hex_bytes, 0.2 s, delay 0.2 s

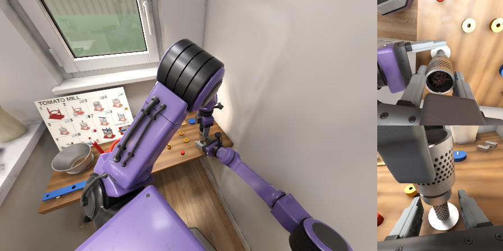R 79 588 468, -52 38 77, 83 0 56, 60. L 81 501 468, 0 100 0, -32 0 95, 47. Head 43 44. Camera 623, 0 70 71, 100 0 0

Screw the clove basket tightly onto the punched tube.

8007FF8008008008005C980080182180080080098F800800
